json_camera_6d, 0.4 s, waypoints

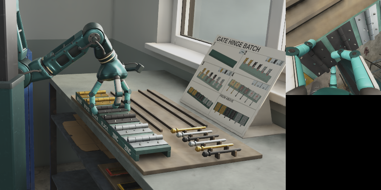R -89 42 1402, 9 99 -5, -60 2 -80, 69, tips 0 -61 152, 2 1 139, -56 32 152. Base. Camera 476, 5 -96 -26
{"arm": {"position": [-0.089, 0.042, 1.402], "rotation": [0.797, -0.103, -0.594, -0.596, 0.019, -0.803], "gripper": 0.069, "thumb": [0.000, -0.061, 0.152], "index": [0.002, 0.001, 0.139], "middle": [-0.056, 0.032, 0.152]}, "base": [0.000, 0.000, 0.000]}

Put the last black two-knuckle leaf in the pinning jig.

{"arm": {"position": [-0.089, 0.043, 1.402], "rotation": [0.800, -0.102, -0.592, -0.594, 0.013, -0.804], "gripper": 0.073, "thumb": [0.000, -0.064, 0.152], "index": [0.004, 0.002, 0.139], "middle": [-0.059, 0.033, 0.152]}, "base": [0.000, 0.000, 0.000]}
